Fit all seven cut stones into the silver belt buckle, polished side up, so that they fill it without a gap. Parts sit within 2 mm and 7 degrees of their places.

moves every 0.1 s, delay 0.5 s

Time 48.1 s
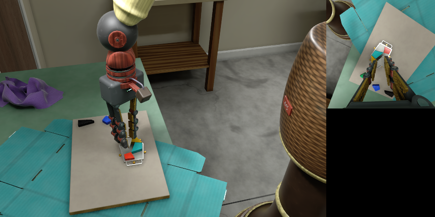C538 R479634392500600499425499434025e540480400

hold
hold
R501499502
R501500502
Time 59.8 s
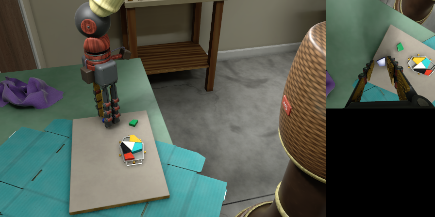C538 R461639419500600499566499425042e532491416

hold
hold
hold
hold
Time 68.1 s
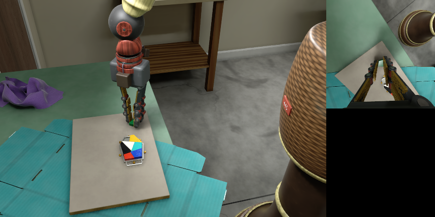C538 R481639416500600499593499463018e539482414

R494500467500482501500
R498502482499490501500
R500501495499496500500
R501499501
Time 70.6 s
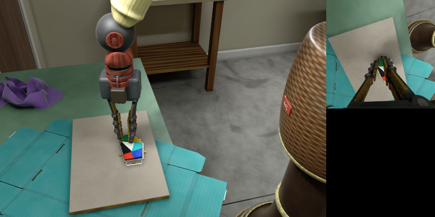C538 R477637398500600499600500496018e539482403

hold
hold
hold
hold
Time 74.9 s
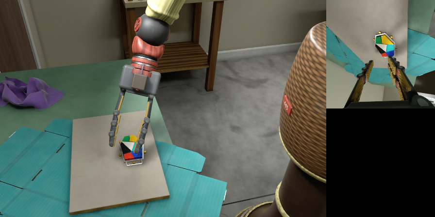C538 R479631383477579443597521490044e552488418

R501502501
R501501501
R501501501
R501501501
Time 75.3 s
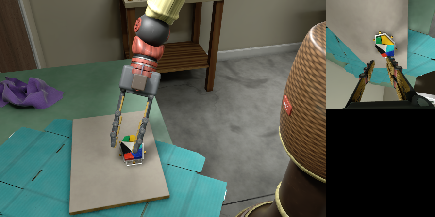C538 R479632383477579443597521490040e552488418

hold
R501498501
hold
hold
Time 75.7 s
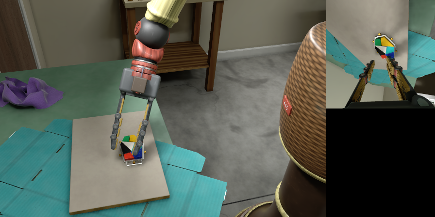C538 R479633383477579443597521490040e551490418

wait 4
R502499500500501500500
R502500500
hold
hold
R501500500
hold
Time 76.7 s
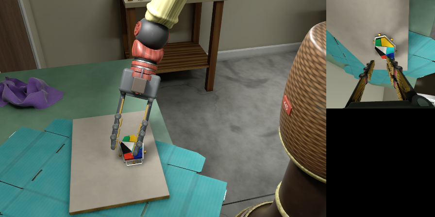C538 R479633383477579443597521490040e551490418

R501500499
hold
hold
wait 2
R502496500500500500515
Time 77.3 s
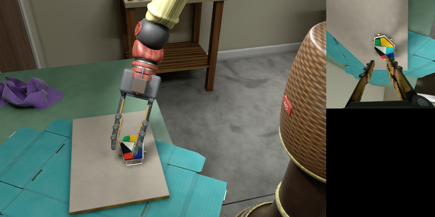C538 R479634383476579443597521489040e551490418

R502493499500500500540
R502486500500500501540
R504481501500500500540
R507474502500500500540
R510471502500500500540
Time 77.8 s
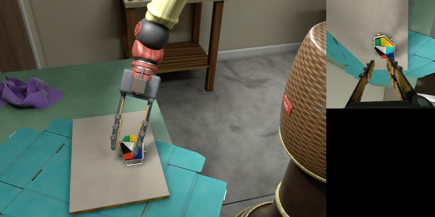C538 R479634383477579443597521489040e551490418

R511472503500500500540
R511476503500499500540
R509482502499499500540
R506488502499500500540
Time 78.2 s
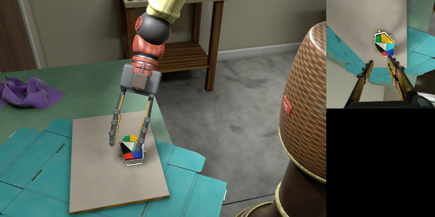C538 R479629383476579443597521489051e553486417

R504494502500500499537
R502497501
hold
hold
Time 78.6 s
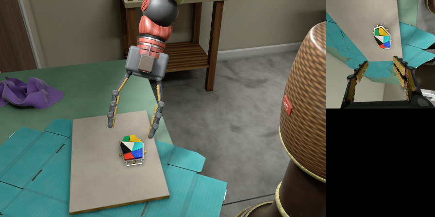C538 R484618384476579444597521489086e560477417

hold
hold
hold
hold
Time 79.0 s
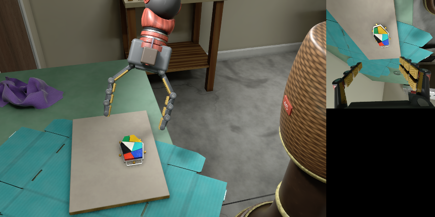C538 R485615384477579443597521489121e561474417

hold
hold
hold
hold
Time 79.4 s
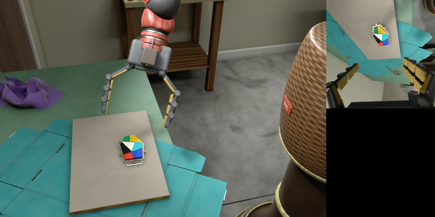C538 R485615384477579443597521489132e561474417

hold
hold
hold
hold
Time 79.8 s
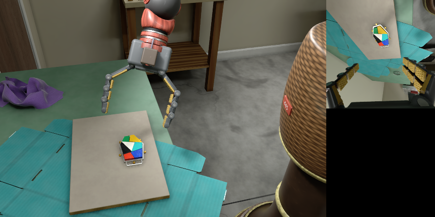C538 R485615384477579443597521489132e561474417

hold
hold
hold
hold
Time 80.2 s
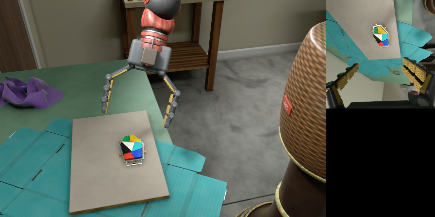C538 R485615384477579443597521489132e561474417

done
